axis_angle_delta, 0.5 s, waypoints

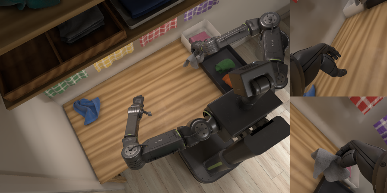R 503 -106 1039, 0 -1 -100, 100 6 0, 0, tips 11 36 103, 18 48 106, 3 48 106, -11 41 102, -23 42 92. L 431 332 931, 6 -4 -100, -82 57 -7, 42, tips 12 -12 104, 18 -67 105, 3 -67 105, -10 -67 102, -23 -69 92. Base. Camera -59 452 2288, 36 -11 -93, -52 -85 -10

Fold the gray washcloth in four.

right position: -4.3 6.0 -1.7; rotation: 0.41 0.46 -0.79 0.5; thumb: 0.5 2.7 -1.6; index: -0.2 -2.1 -1.0; middle: 0.1 -1.0 -0.5; ring: 0.0 -0.1 0.0; little: 0.0 0.1 0.0
left position: 0.0 0.0 0.0; thumb: 0.0 0.0 0.0; index: 0.0 0.1 0.0; middle: 0.0 -0.1 0.0; ring: 0.0 0.0 0.0; little: 0.0 0.0 0.0
base: 0.0 0.0 0.0
